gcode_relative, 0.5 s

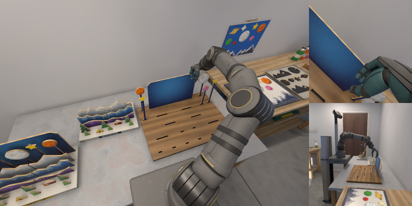R 545 -275 243, -10 1 -100, 100 1 -10, 17, tips 13 24 105, 17 54 105, 4 54 106. Base. Head -18 49. Camera 14 134 761, 62 -20 -75, -31 -95 0

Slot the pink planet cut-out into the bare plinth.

G91 G1 X-8.0 Y-77.7 Z-37.8 A0.0 B0.0 C0.0 S17.6
